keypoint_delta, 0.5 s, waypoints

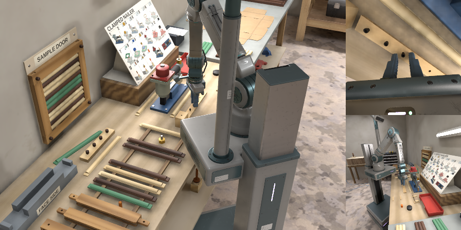R 95 1149 1657, 0 100 0, -30 0 95, 22. Base. Camera 1179, 0 59 81, 100 1 0

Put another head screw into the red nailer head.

R500487500493499521506499479 B500500500
